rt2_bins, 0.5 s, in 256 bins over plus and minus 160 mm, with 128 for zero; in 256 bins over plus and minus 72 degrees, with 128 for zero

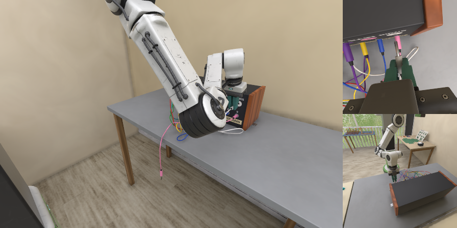R 716 -177 984, 26 -2 -96, -6 -100 0, 12. Base. Camera 18 -404 1289, 67 59 -45, 65 -76 -3

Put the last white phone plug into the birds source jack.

0 137 127 128 128 128 128 255 128 128 128
